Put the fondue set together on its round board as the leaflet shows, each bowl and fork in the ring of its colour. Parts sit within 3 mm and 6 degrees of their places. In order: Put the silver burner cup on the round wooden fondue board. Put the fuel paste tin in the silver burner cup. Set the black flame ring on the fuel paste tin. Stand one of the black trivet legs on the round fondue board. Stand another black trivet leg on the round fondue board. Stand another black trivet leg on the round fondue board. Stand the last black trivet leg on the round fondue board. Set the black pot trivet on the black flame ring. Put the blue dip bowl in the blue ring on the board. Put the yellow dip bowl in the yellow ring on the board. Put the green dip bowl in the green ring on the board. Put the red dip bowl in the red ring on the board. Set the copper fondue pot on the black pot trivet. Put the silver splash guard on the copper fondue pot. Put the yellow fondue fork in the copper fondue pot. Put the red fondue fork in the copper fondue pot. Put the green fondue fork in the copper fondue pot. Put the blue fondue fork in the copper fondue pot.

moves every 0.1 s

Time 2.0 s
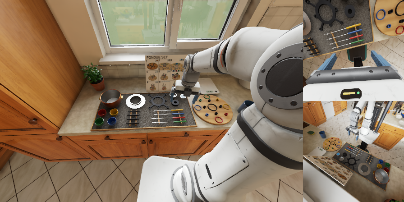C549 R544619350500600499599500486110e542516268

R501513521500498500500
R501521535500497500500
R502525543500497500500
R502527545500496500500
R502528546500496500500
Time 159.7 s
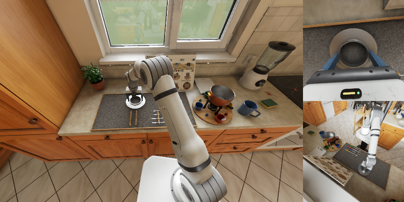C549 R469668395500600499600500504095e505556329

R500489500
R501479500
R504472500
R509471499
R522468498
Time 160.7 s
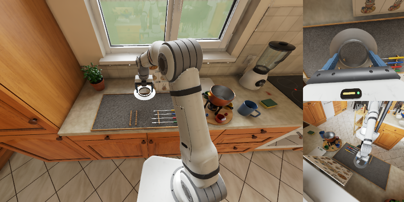C549 R490639393500600499600500504095e520537316

R544462495500500500500
R544463495
R545465495
R547468495
R550473494
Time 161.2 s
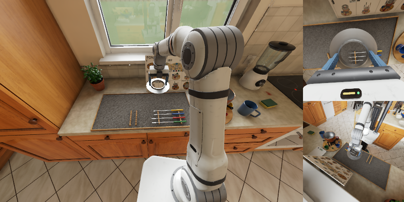C549 R514621390499600500600501504095e532528306

R552478494
R554484494
R556489494
R557495493
R557498494500500500500
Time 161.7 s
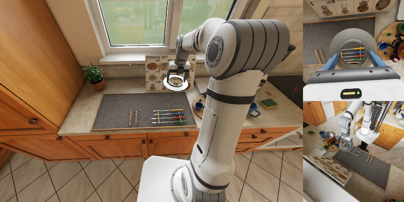C549 R542613387499600499600501504095e543525300

R556499494
R556500494
R557500493
R557500493
R557499493
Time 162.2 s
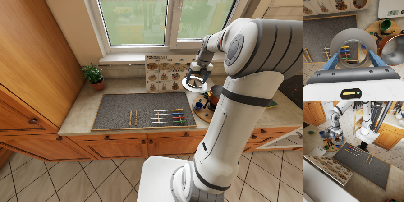C549 R572614384498600500600502504095e552525299

R557499494
R557499494
R556500493
R556500493
R555501493
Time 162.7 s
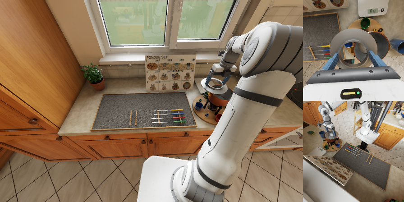C549 R601613380498600500600502504095e564528301

R547505494
R536510496
R520514498
R507514499
R500509499
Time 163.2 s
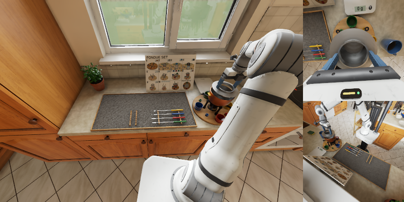C549 R617619379498600500600502504095e571532304

hold
hold
R500499500
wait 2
R500505499
R499511499
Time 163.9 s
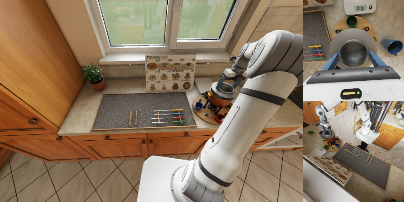C549 R617620379498600500600502504095e572532304

R499512499
R500509500
R500506499
R500505499
R500503500
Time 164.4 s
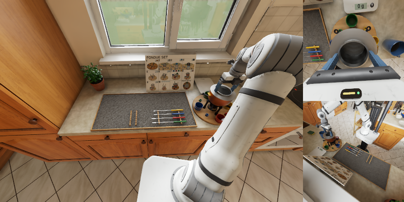C549 R617625378498600500600502504095e572533305

hold
hold
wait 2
R500501500500500500515
hold
hold
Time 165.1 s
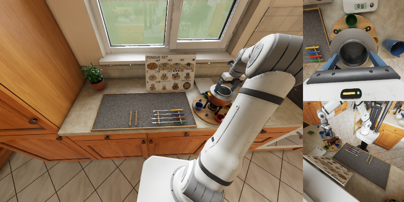C549 R617626378499600500600501504101e572533305

R500500500
hold
hold
R500496500
R500489500
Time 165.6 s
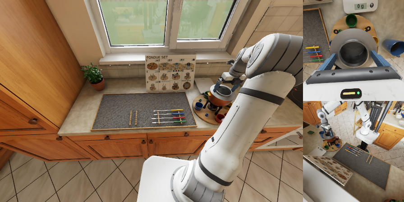C549 R617625378499600500600501504110e572533305

R500486499
R500487499
R500492500
hold
R500499500
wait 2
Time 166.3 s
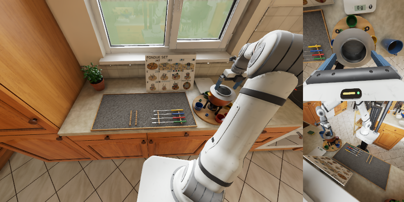C549 R617620378499600500600501504110e571531304

R497488500499502501460
R492477499498504502460
R480474497496509503460
R469480495494514505460
R462489495493517507460
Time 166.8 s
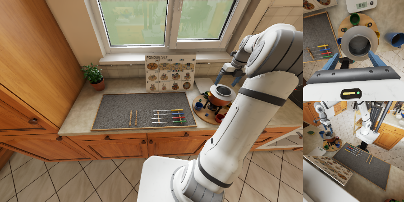C549 R609611377494600495599505491090e568530303

R459496495493517507460
R458499495493517507460
R457499495492517507460
R458501495492517507462
R459503495493517507500
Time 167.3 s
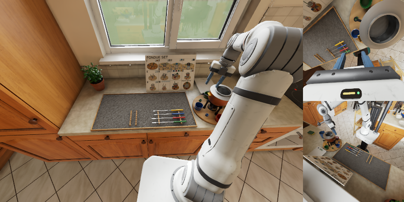C549 R587610375480597485591513460045e563528302

R462506495493517507500
R464510496493517507500
R467517497493517507500
R468521498493517507500
R471525497493517507500
